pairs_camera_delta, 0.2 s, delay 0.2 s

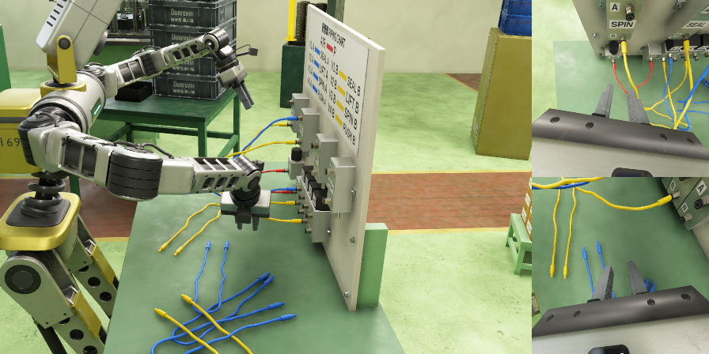R -44 115 1351, 1 58 81, 100 7 -7, 26. L -52 -223 1690, 45 85 27, -17 38 -91, 26. Base. Camera 758, 3 -92 -39

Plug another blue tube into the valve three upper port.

R: position x=+5 y=+40 z=+48 rotation rx=-3.0 ry=-2.7 rz=-1.4 | L: position x=-84 y=+2 z=+16 rotation rx=-7.3 ry=+25.6 rz=-9.1 | base forward=+0 left=+0 turn_left=+0.0
